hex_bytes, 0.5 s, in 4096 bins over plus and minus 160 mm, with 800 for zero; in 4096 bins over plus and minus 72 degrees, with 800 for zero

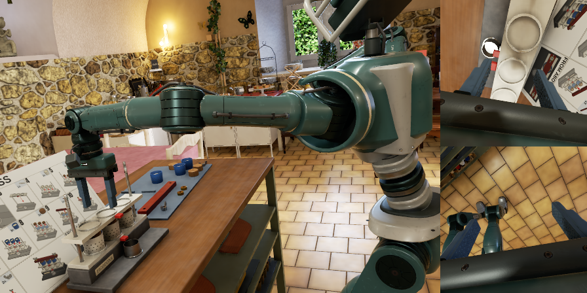R 356 359 1386, 0 100 0, 67 0 75, 110. L -344 315 835, -1 100 -2, -96 -1 29, 66. Base. Camera 1341, -3 25 97, 99 13 0

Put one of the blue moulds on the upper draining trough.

80080080080080080000055D6E14AE8218FD6A7677800800800
